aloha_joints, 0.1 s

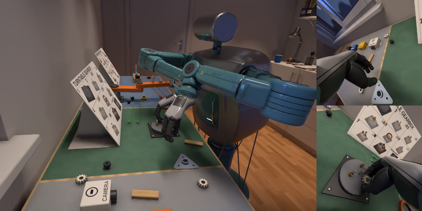R joints 115 -5 -100 119 73 -110 151, 402 17 40, 0 0 -100, 87 -49 0, 26, tips 15 26 124, 24 66 125, 6 67 125. L joints 119 57 -92 137 65 -106 111, 487 258 113, 0 0 -100, -80 -60 0, 24, tips 15 -27 124, 24 -66 125, 7 -67 125. Torso joints 130. Base. Camera 743 729 440, -36 -85 -38, -93 37 5
[2.076, 0.987, -1.607, 2.383, 1.134, -1.850, 1.944, 0.25, 0.015, -0.027, 0.124, 0.024, -0.066, 0.125, 0.007, -0.067, 0.125, 2.004, -0.082, -1.751, 2.074, 1.282, -1.923, 2.638, 0.27, 0.015, 0.026, 0.124, 0.024, 0.066, 0.125, 0.006, 0.067, 0.125, 0.130, 0.000, 0.000, 0.000]

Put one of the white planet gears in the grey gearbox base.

[2.042, 0.943, -1.615, 2.207, 1.070, -1.777, 1.831, 0.40, 0.015, -0.018, 0.124, 0.024, -0.076, 0.125, 0.007, -0.076, 0.125, 2.004, -0.081, -1.752, 2.074, 1.282, -1.921, 2.637, 0.12, 0.015, 0.028, 0.124, 0.024, 0.065, 0.125, 0.006, 0.066, 0.125, 0.130, 0.000, 0.000, 0.000]
